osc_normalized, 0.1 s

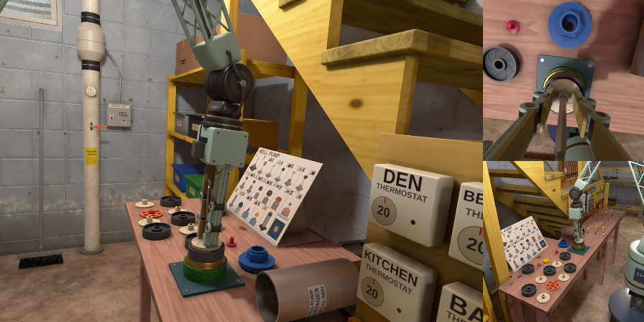R 175 -507 113, 0 9 -100, -100 0 0, 39. Camera -472 -287 386, 90 -41 -15, -40 -91 7

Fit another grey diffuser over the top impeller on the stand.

[0.000, -0.016, 0.031, 0.000, 0.000, 0.000, 0.56]
